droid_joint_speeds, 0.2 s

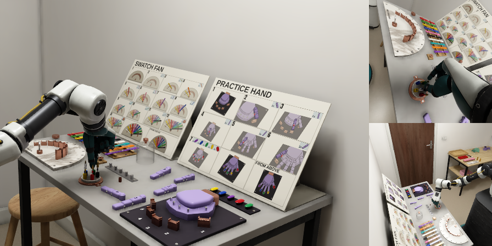R joints 9 38 115 59 -82 -25, 447 -298 51, 0 0 -100, 72 69 0, 4, tips 15 33 124, 16 59 125, 7 44 69, -10 41 62, -22 40 56. Torso joints 320. Base. Camera -200 -1371 509, 65 71 -26, 75 -66 5

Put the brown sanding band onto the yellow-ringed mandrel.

[0.00, 0.00, 0.00, 0.00, 0.00, 0.00, 0.91, 0.000, -0.005, 0.000, 0.000, 0.007, 0.000, 0.000, 0.001, 0.009, 0.000, 0.002, 0.009, 0.001, -0.005, 0.015, 0.000, 0.000, 0.000, 0.00]
